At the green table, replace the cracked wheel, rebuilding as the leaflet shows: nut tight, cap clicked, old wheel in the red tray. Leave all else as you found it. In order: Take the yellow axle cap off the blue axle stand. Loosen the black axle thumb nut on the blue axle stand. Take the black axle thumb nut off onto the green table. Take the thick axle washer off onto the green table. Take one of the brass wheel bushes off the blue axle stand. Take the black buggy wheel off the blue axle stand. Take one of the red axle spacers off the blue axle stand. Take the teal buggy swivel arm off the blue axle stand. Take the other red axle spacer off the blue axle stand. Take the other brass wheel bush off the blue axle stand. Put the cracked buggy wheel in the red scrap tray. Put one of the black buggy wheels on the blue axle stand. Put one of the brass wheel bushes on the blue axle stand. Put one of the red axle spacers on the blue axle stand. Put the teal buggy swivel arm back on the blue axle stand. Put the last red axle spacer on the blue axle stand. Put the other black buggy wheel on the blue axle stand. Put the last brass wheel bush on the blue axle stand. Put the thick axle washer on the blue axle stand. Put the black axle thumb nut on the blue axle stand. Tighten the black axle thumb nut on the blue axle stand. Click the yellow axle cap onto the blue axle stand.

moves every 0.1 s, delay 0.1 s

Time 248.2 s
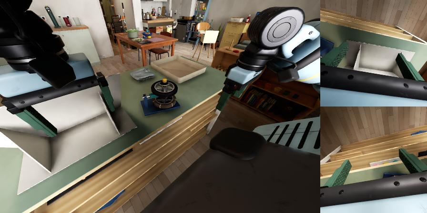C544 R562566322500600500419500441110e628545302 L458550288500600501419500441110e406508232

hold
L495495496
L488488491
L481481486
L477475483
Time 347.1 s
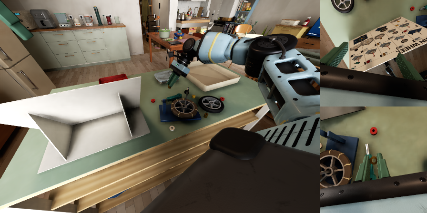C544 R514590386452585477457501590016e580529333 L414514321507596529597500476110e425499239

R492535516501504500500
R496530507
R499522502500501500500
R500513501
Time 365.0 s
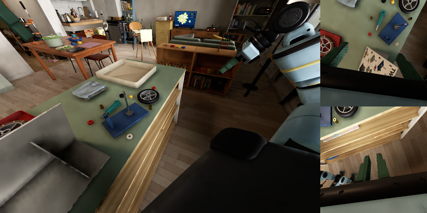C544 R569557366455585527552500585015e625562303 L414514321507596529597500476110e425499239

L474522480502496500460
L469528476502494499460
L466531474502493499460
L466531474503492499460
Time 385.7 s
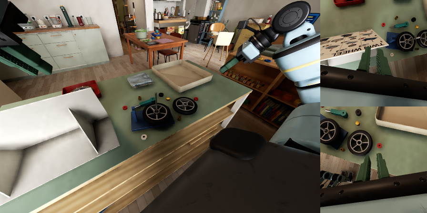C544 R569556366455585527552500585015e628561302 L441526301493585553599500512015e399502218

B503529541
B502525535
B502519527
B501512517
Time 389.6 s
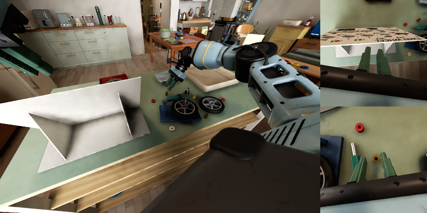C544 R513598391451585481463500593032e574535335 L441526301493585553599500512015e397502215

R497507500
R495514501
R497516501
R499514501
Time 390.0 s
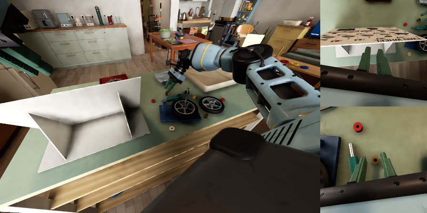C544 R511602391451585481463500593032e573537335 L441526301493585553599500512015e397502215

R500511500
R500509500
hold
hold
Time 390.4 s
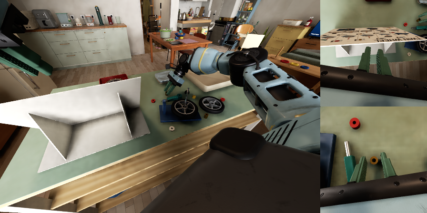C544 R511606391451585481463500593032e572539336 L441526301493585553599500512015e397502215

R500500500500500500468
hold
hold
hold
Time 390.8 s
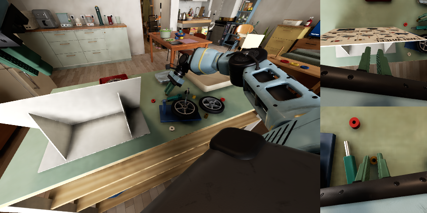C544 R511606391451585481463500593017e572539336 L441526301493585553599500512015e397502215

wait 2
R500489500
R501476498
R505464493500498500500
R510457486500495500500
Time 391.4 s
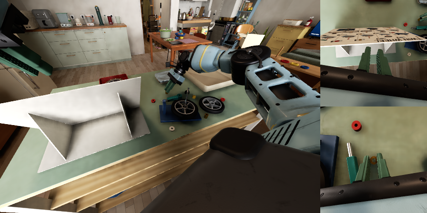C544 R511601391450585481463500593016e573537335 L441526301493585553599500512015e397502215

R515456478500493500500
R520460470500492499500
R523464466500491499500
R525467464499490500500
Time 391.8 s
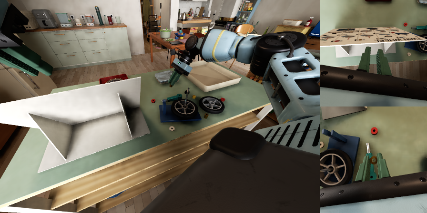C544 R517583382453585477455499589016e585527331 L441526301494585553599500512015e397502215

R526469462499490500500
R527471461499490500500
R526473462499491499500
R525476464500493499500
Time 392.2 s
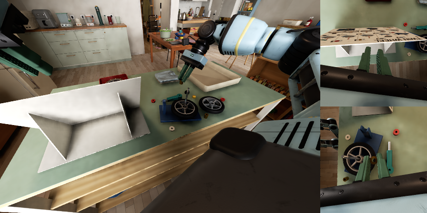C544 R528569366456585470443499582016e601524323 L441526301494585553599500512015e397502215

R519482472500495500500
R513489482499497500500
R506495492
hold
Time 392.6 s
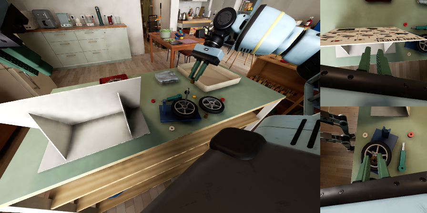C544 R536561353459585467437499578016e611527317 L441526301493585553599500512015e397502215

R500500499
hold
R499500499
R492502495
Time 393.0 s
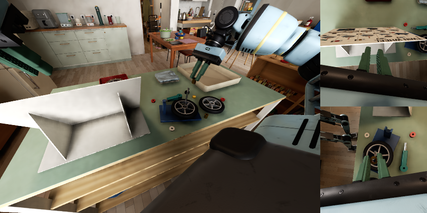C544 R537561353459585466437500577016e612528316 L441526301493585553599500512015e397502215

R486505491
R488509493
R494511496
R498511499
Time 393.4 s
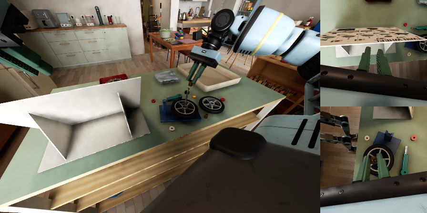C544 R532563350459585466437500577016e611527317 L441526301493585553599500512015e397502215

R499510500
R500506500
hold
hold
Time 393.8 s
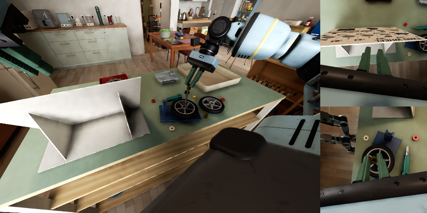C544 R532567349459585466437500577016e611528317 L441526301493585553599500512015e397502215

hold
R500514500
R500528500e502511501
R500536501e502513501
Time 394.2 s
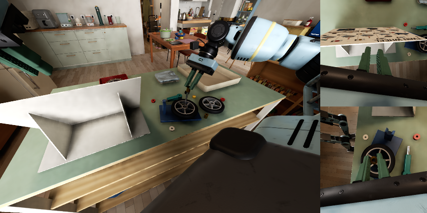C544 R532571349459585466437500577017e611529317 L441526301493585553599500512015e397502215

R500541501
R500539501
R500536501
R501529501
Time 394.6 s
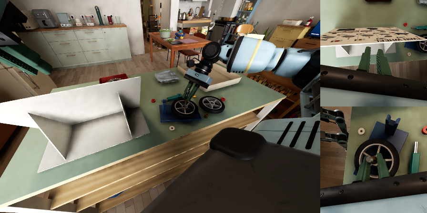C544 R532588349459585466436500577016e612533317 L441525300493585553599500512015e397502215

R501520501
R500514501
R500512501
R500507501
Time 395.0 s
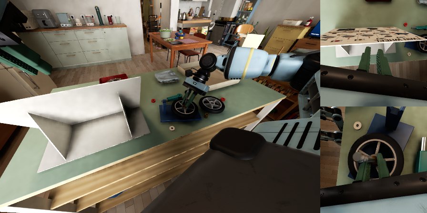C544 R532596349459585466436500577016e611535318 L441525301493585553599500512015e397502215

hold
hold
R500503501500500499516
hold
hold
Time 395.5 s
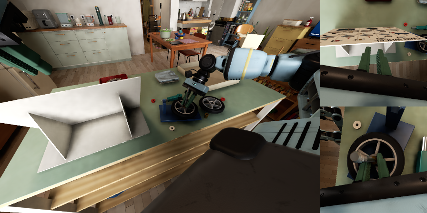C544 R532597349459585466436500577021e611535319 L441525301493585553599500512015e397502215

R501503499500500500500
R501501499
R501494499
R503487500
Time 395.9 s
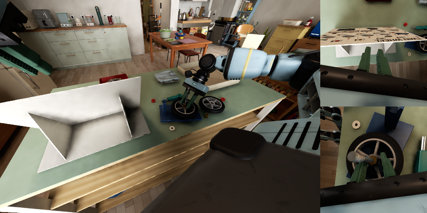C544 R532597350459585466436500577032e611535319 L441525301493585553599500512015e397502215

R509484503500501500500
R518487507500502500508
R531493512500504500500
R540498516500505500500
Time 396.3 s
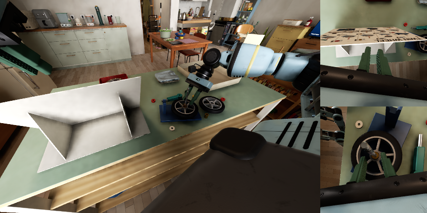C544 R536591351459585467438500578035e614536316 L441525301493585553599500512015e397502215

R545502518500505500500
R545505519500506500500
R545507519500507500500
R545507518500507500500
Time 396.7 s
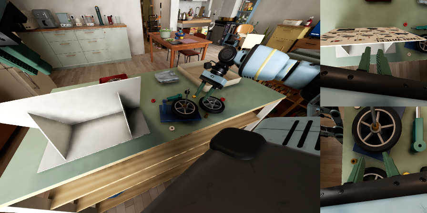C544 R555592359455585471444500583040e621543310 L441525300493585553599500512015e397502215

R546508518500507500500
R545509519500507499500
R544510519500507499500
R543510519500507500500
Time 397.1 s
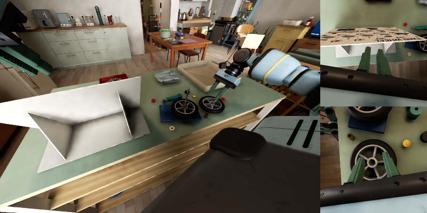C544 R575595367453584475454500589040e624547307 L441525301493585553599500512015e397502215

R542509518500506500500
R538509516501504499500
R528507512501503499500
R518505509
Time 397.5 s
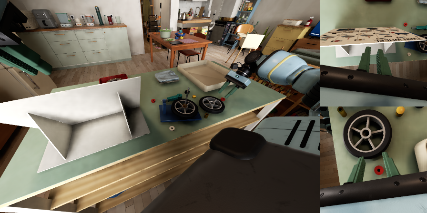C544 R593599374451584479462500592040e622545309 L441525300493585553599500512015e397502215

R508502505
hold
R500500500
hold
R500502500
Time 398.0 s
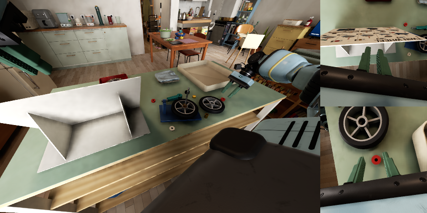C544 R598600376451585480463500593040e620543311 L441525301493585553599500512015e397502215

R499511501
R498520501
R498520501
R499515501
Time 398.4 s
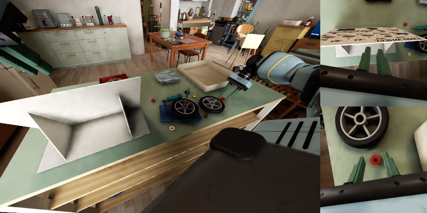C544 R598605376451585480463500593040e619543312 L441525301493585553599500512015e397502215

R500508500
hold
hold
R500500500500500500460
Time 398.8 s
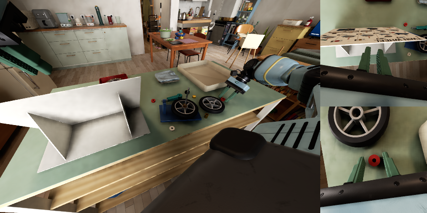C544 R598609377451585480463500593040e618543313 L441525301493585553599500512015e397502215

hold
hold
hold
hold
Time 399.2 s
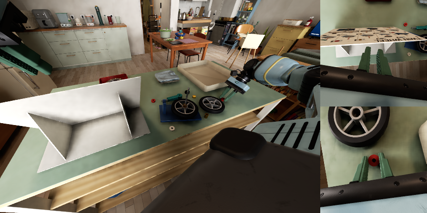C544 R598609377451585480463500593024e618543313 L441525301493585553599500512015e397502215

hold
R500489500
R499479499
R495475497
R489474495500498500500
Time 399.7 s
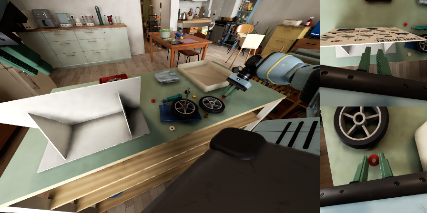C544 R597603376451585481463500593024e619543312 L441525301493585553599500512015e397502215

R477472490500496500500
R467471486499495500500
R462471484499494500500
R460472484500493500500
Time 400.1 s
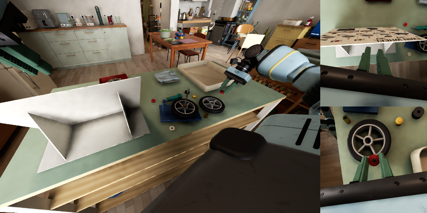C544 R586591372452585478458500591024e623545308 L441525301493585553599500512015e397502215

R458474483500493500500
R458475483499493501500
R458476483499492501500
R457476483500492500500e491485510
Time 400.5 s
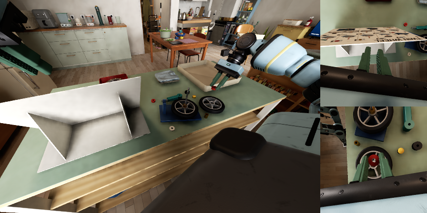C544 R567579365455585473448500586024e622543309 L441525301493585553599500512015e397502215

R457477483500493500500e489486511
R458478484499494501500
R459478485500495501500
R462481486500495500500
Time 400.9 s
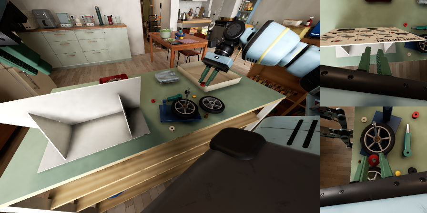C544 R549569358458585468440500580024e617536313 L441525301493585553599500512015e397502215

R471485489
R481491493500499501500
R491495496500499501500
hold
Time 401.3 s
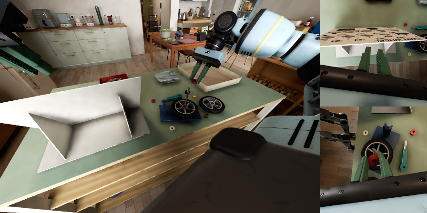C544 R537564354459585467437500577024e612529317 L441526301493585553599500512015e397502215

hold
hold
R492503494
R484505488
R487508490
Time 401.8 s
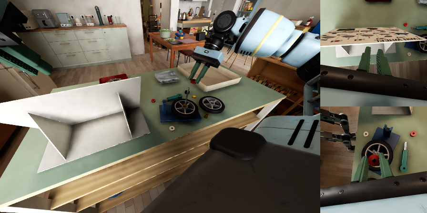C544 R536564352459585466436500577024e611529317 L441525301493585553599500512015e397502215

R493511495
R498512498
R500511500
R500507500
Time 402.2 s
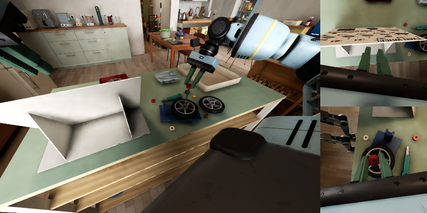C544 R532568349459585466436500577024e611529317 L441526301493585553599500512015e397502215

hold
hold
hold
R500513501
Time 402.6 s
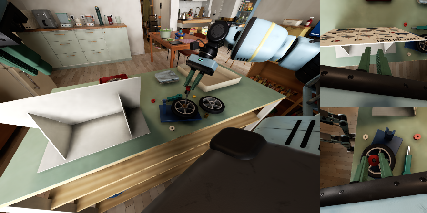C544 R532570349459585466436500577024e611530317 L441525301493585553599500512015e397502215

R500527501
R500535500
R500538501
R500535501500501500500
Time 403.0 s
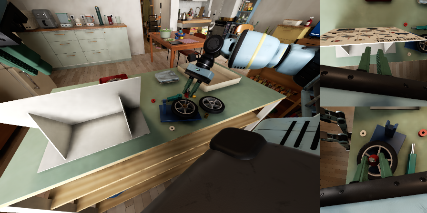C544 R532582349459585466436500577024e612532317 L441526301493585553599500512015e397502215

R500532501
R499523501
R500515501
R500507501
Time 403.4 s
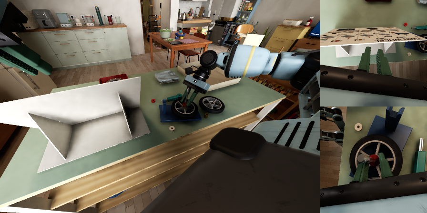C544 R532594349459585466436500577024e611534318 L441525301493585553599500512015e397502215

hold
hold
R500504501500500500516
hold
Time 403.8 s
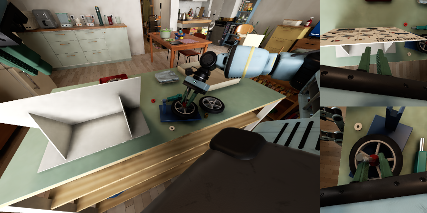C544 R532594350459585466436500577025e611535318 L441526301493585553599500512015e397502215

hold
hold
R500497499
R500489500
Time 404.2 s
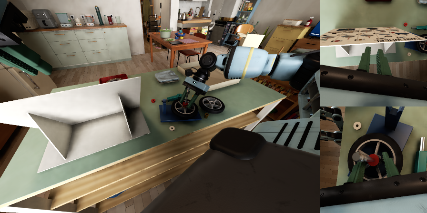C544 R532595349459585466436500577040e611535318 L441525301493585553599500512015e397502215

R500479500
R500467499
R500458499e501494498
R500453502500502500500e500494499
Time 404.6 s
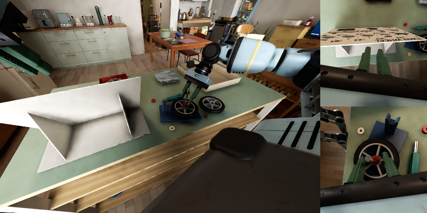C544 R532584349459585466437500577040e612533317 L441525301493585553599500512015e397502215

R500455505500504500500
R500465510500504500500
R499478516500504500508
R499496523500505500500
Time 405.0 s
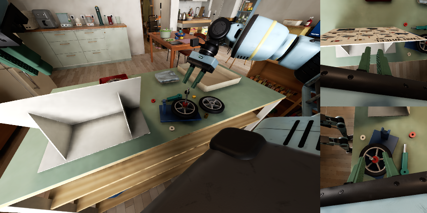C544 R532567353457585469441500581040e611530317 L441526301493585553599500512015e397502215

R499513529500506500500
R500526533499507500500
R499534534500508500500
R499539532500509500500
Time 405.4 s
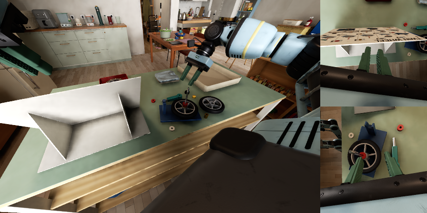C544 R532574366454585472449500586048e606527321 L441526301493585553599500512015e397502215

R499540530500509500500
R499540528501508500500
R500537524501506500500
R500529517501504500500
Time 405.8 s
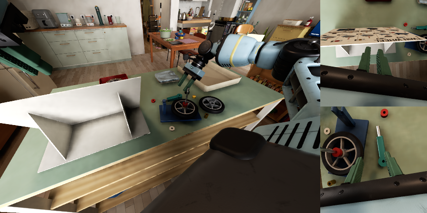C544 R532591379452585478460501591048e599530325 L441526301493585553599500512015e397502215

R499518511500503501500
R500509505
hold
R500500500
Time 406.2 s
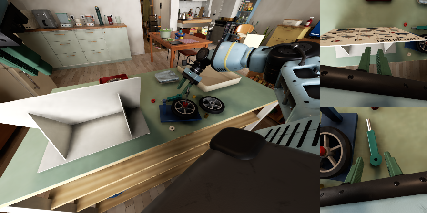C544 R532598383450584480463500593048e595533328 L441526301493585553599500512015e397502215

hold
R499502500
R499510500
R498518500500501500500
R499520501
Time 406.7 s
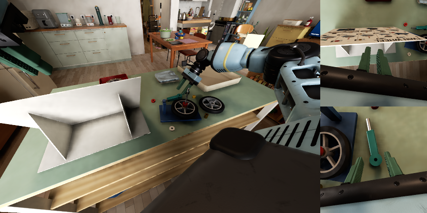C544 R531600383450584480463500593048e594534328 L441526301493585553599500512015e397502215

R500518501
R500515500
R500510500
R500505500
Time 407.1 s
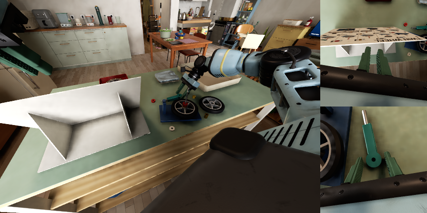C544 R531607383450584480463500593048e593536329 L441526301493585553599500512015e397502215

hold
hold
R500500500500500500460
R500500500500500500460
